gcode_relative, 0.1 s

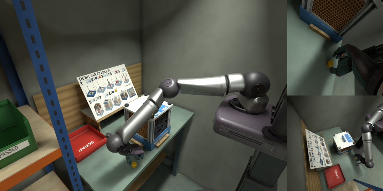R 447 336 48, 0 0 -100, -10 -99 0, 39, tips 15 20 125, 24 74 126, 6 74 126, -10 40 66, -21 39 59. Base. Camera 47 757 735, 56 -70 -46, -78 -63 1

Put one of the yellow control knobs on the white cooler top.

G91 G1 X-0.3 Y0.4 Z-7.6 A0.0 B0.0 C0.0 S38.6
